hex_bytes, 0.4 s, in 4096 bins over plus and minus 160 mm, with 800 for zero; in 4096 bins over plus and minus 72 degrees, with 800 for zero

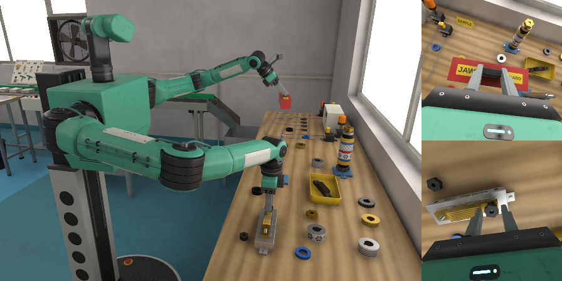R 193 577 900, 1 100 0, 29 0 96, 37. L 353 301 1448, 68 73 -10, -14 0 -99, 35. Base. Camera 1467, -1 35 94, 100 1 0

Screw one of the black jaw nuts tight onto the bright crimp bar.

8008048007F87F7323FFC800800800800800800C57800800800
